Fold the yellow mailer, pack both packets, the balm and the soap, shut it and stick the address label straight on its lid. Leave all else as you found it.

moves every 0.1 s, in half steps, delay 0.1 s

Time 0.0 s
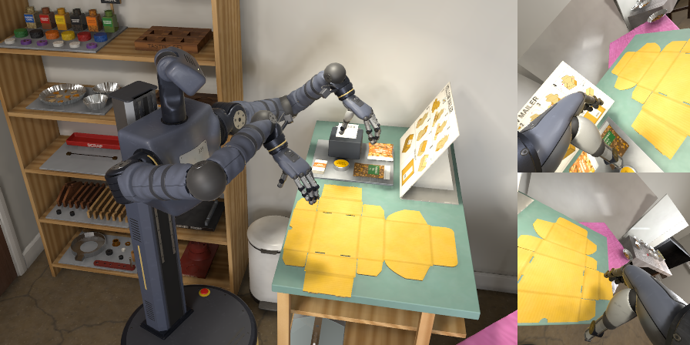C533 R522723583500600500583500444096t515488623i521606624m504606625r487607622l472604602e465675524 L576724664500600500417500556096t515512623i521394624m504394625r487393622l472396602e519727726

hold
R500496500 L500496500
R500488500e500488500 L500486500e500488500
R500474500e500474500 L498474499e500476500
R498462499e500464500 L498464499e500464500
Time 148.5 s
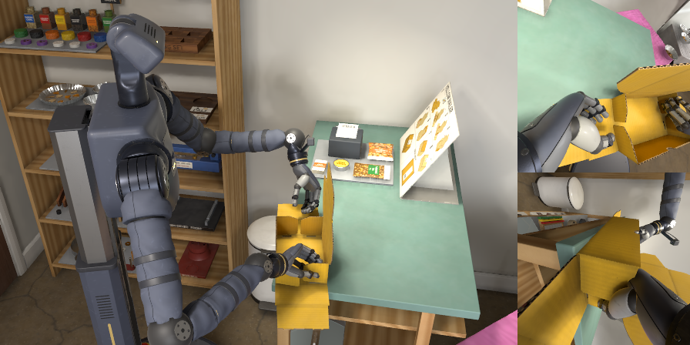C533 R532765541583556502499499600000t511539624i522551626m504550623r488550620l472550610e450723452 L527755607463553424417444501030t515476625i521430626m504431626r488430622l473428609e448728664

L501504510500508486500t500498500i500502500m500501500r500505500l500505500
L497504522500516472500t501489498i499507499m500504499
L496504528501518468500t500497500i500504500m500504500l500503500
L496504528501518468500t500491498i500506499m500503499l500502500
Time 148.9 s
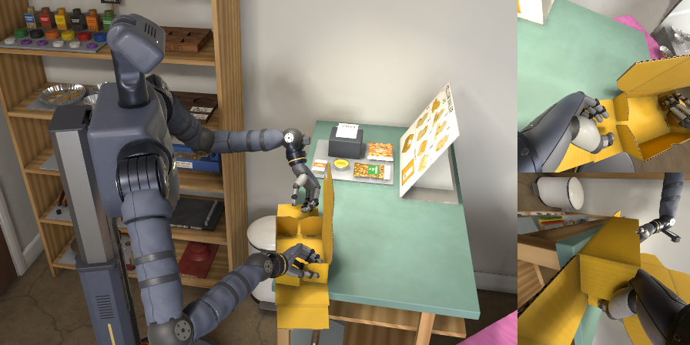C533 R532765541583556502499499600000t511539624i522551626m504550623r488550620l472550610e450723452 L527755609464556426414450504028t515475624i521431626m504432626r488432622l473430609e445728666

L494506527499518467500t501480493i500511497m500506498l500501500
L494506527499518465500t500497499i500502499m500501499
L496504528499518465500t501492498i500505499m500503500
L494504527499518467500t499513504i500493502m500498501
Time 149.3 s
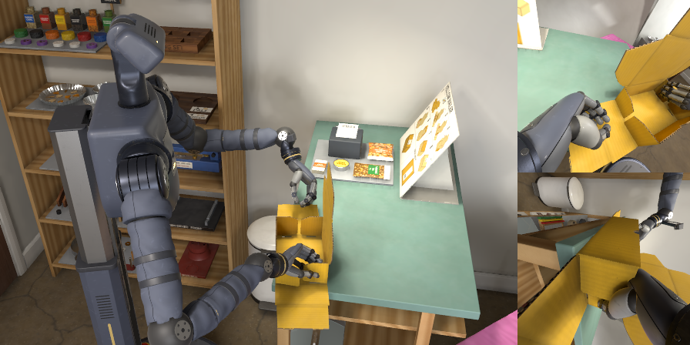C533 R532765541583556501499499600000t511539624i522551626m504550623r488550620l472550610e450723452 L525756616470566431405476519002t516457620i521442623m504438624r488435622l472433609e438728668

L494506527499518467500t499510503m500498501
L494506527501518468500m500498501
L494506527501518468500
L494506527499518465500
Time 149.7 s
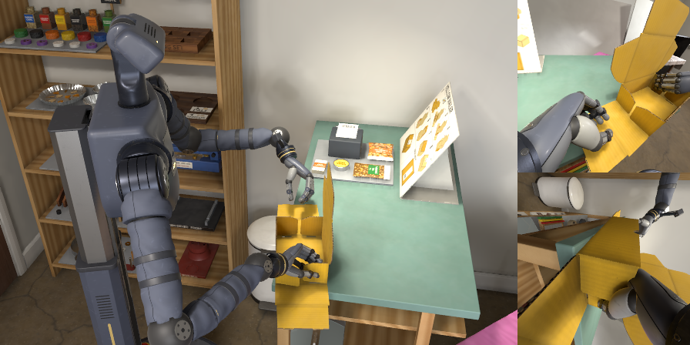C533 R532765541583556501499499600000t511539624i522551626m504550623r488550620l472550610e450723452 L523757623478572434405501532018t515469624i521436625m504436625r488435622l472433609e433729670

L494506527499518465500
L494506527499518467500
L496506528499518467500
L494506527501518468500
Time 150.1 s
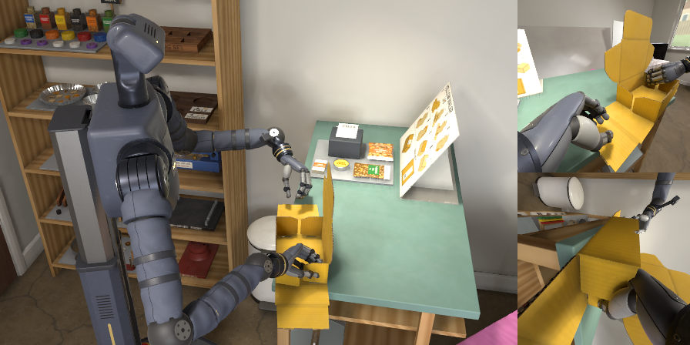C533 R532765541583556501499499600000t511539624i522551626m504550623r488550620l472550610e450723452 L522758629489576435414525544020t515470624i521436625m504436625r488435622l472433609e429730669

L494506527501518468500
L494506527499518467500
L494506527499518465500
L494508527501520466500
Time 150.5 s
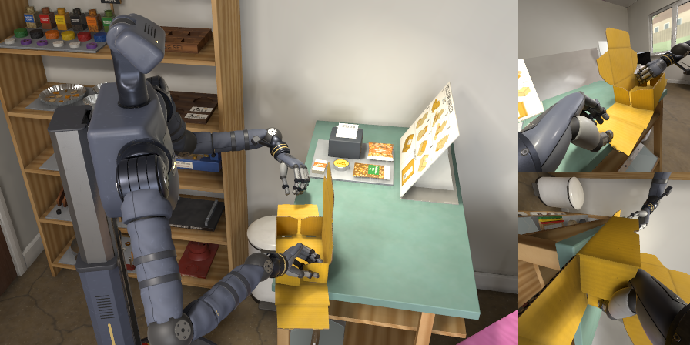C533 R532765541583556501499499600000t511539624i522551626m504550623r488550620l472550610e450723452 L520759634498577436427542553020t515470624i521436625m504436625r488435622l472433609e429731668

L494506527501520468500
L494506527501518468500
L494508529499516467500
L492514527499516467500
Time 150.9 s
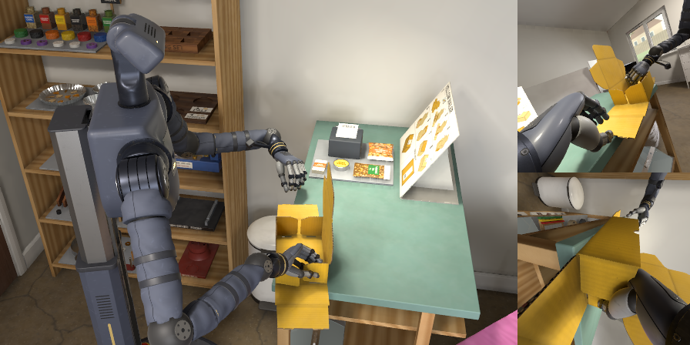C533 R532765541583556501499499600000t511539624i522551626m504550623r488550620l472550610e450723452 L518760642510575435451561563020t515470624i521436625m504436625r488435622l472433609e431731667

L488528525499510465500
L483546520495500467500
L477566507491486477500
L475582492490472486500
